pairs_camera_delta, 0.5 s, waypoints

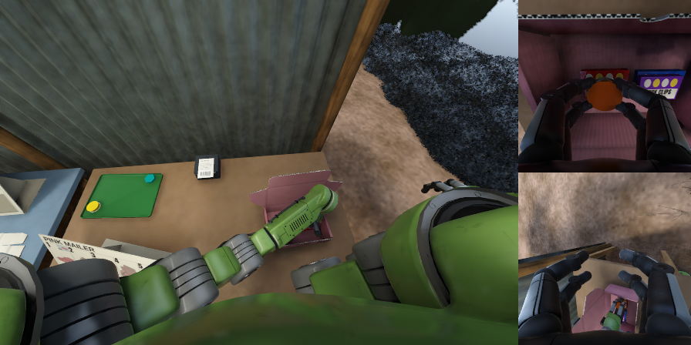R 540 85 566, 11 4 99, 12 99 -5, 43, tips 18 -30 146, 18 30 147, -18 30 147, -18 -29 147. L 199 217 803, -1 53 85, -99 8 -6, 24, tips 19 19 145, 18 -21 145, -18 -22 146, -18 20 145. Base. Camera 853, 0 -52 -85

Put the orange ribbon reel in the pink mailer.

R: position x=+0 y=+0 z=+0 rotation rx=+0.0 ry=-0.1 rz=+0.0 grip=+1 thumb thumb_x=+0 thumb_y=+0 thumb_z=+0 index index_x=+0 index_y=+1 index_z=+0 middle middle_x=+0 middle_y=+0 middle_z=+0 ring ring_x=+0 ring_y=-1 ring_z=-1 | L: position x=+0 y=+12 z=+22 rotation rx=+0.3 ry=+0.6 rz=-0.3 grip=-15 thumb thumb_x=-2 thumb_y=-20 thumb_z=-9 index index_x=+3 index_y=+34 index_z=-17 middle middle_x=+3 middle_y=+36 middle_z=-19 ring ring_x=+3 ring_y=-30 ring_z=-13 | base forward=+0 left=+0 turn_left=+0.0
